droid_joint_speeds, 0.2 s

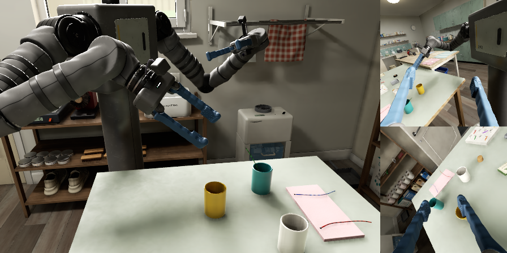R joints 7 65 -1 138 -147 77 38, 505 -294 1036, 74 29 -61, 0 -90 -43, 63. L joints 22 32 5 114 -89 116 -105, 374 164 1142, -26 -96 -7, -90 26 -36, 124. Camera 735 -825 1279, -42 82 -38, 89 45 -2

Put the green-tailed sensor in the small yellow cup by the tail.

[1.12, -0.52, -1.15, -0.07, -0.81, 1.12, 0.44, 0.52, 0.00, 0.00, 0.00, 0.00, 0.00, 0.00, 0.00, 0.00]
